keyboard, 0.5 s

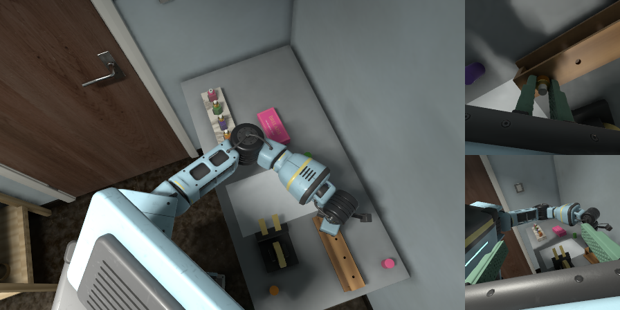R -5 728 -178, -5 7 100, 100 2 4, 110. L 186 1097 195, 0 100 0, -41 0 -91, 20. Base. Camera 1171, -10 92 37, 99 11 0

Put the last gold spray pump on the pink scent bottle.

L> r34 w1 x10
